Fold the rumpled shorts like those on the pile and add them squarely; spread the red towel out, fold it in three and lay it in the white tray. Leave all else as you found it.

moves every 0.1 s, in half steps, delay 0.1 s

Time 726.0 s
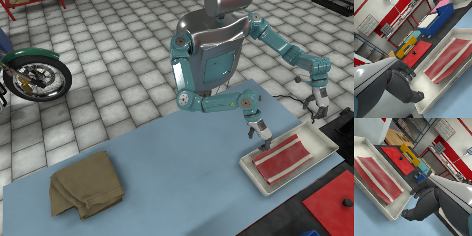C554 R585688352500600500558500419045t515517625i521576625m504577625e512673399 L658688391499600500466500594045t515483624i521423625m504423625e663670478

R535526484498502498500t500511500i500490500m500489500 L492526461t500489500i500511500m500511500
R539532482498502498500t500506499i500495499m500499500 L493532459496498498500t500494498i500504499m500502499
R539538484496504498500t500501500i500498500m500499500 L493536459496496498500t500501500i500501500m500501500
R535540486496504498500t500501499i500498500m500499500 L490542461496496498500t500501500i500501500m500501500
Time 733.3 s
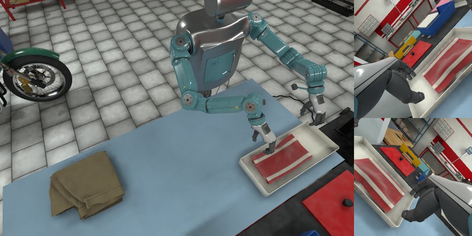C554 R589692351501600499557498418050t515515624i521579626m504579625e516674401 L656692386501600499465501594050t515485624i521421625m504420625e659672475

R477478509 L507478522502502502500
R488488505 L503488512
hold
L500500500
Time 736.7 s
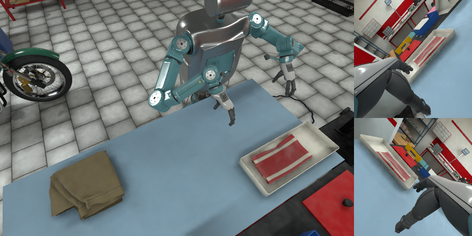C554 R553688390501600497558497419096t516488623i521606624m504606626e476678405 L638688434501600497467503594096t515512623i522395624m504394625e674677504

hold
hold
hold
hold
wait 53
done
